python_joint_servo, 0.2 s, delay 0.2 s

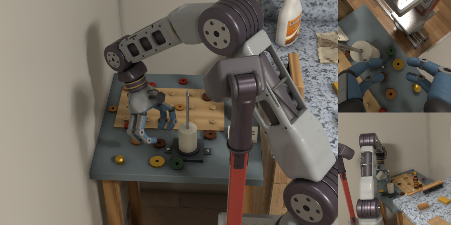R joints -56 32 96 1 78 -88, 574 387 86, -26 -35 -90, -80 60 0, 48, tips 18 -32 131, 18 32 130, -18 32 130, -18 -32 130. Torso joints 299. Camera -563 249 1118, 77 7 -64, 8 -100 -2
arm.servo_j([-0.970, 0.554, 1.684, 0.017, 1.358, -1.541])
arm.gripper.move(0.048)
arm.move_thumb(0.018, -0.032, 0.131)
arm.move_index(0.018, 0.032, 0.130)
arm.move_middle(-0.018, 0.032, 0.130)
arm.move_ring(-0.018, -0.032, 0.130)
torso.move(0.299)

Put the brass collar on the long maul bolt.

arm.servo_j([-1.014, 0.584, 1.745, -0.017, 1.312, -1.593])
arm.move_thumb(0.019, -0.033, 0.131)
